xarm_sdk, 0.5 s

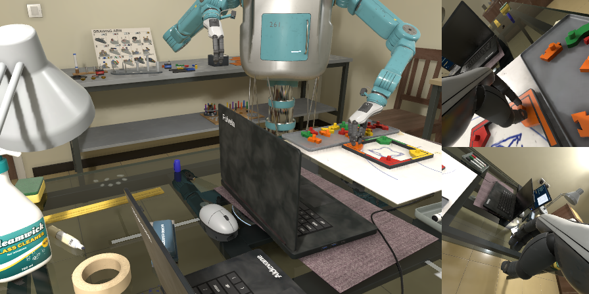R 439 -230 290, 0 0 -100, 97 26 0, 31, tips 15 24 124, 24 70 125, 6 70 125. L 500 261 28, -1 1 -100, -69 72 1, 3, tips 15 -32 124, 16 -58 126, 7 -44 70. Base. Camera 1711 6 469, -91 -16 -37, -17 99 -1
right.set_servo_cartesian([438.8, -229.6, 289.7, -180.0, 0.0, 104.8])
right.set_gripper_position(279)
right.move_thumb(15.2, 23.8, 124.0)
right.move_index(23.6, 70.3, 124.9)
right.move_middle(6.1, 70.3, 125.0)
left.set_servo_cartesian([499.6, 261.4, 28.4, 179.2, 0.1, -136.3])
left.set_gripper_position(29)
left.move_thumb(14.9, -32.4, 124.5)
left.move_index(15.8, -57.5, 125.6)
left.move_middle(6.6, -43.9, 70.5)
base.move(0.0, 0.0, 0.0)

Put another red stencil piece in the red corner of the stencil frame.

right.set_gripper_position(282)
right.move_thumb(15.3, 23.6, 123.9)
right.move_index(23.6, 70.4, 124.9)
right.move_middle(6.1, 70.3, 124.9)
left.set_servo_cartesian([472.0, 273.0, 51.2, 179.2, 0.1, -136.8])
left.set_gripper_position(108)
left.move_thumb(14.8, -27.6, 124.5)
left.move_index(14.9, -65.1, 125.4)
left.move_middle(6.6, -43.9, 72.4)
base.move(-0.1, -0.1, 0.0)
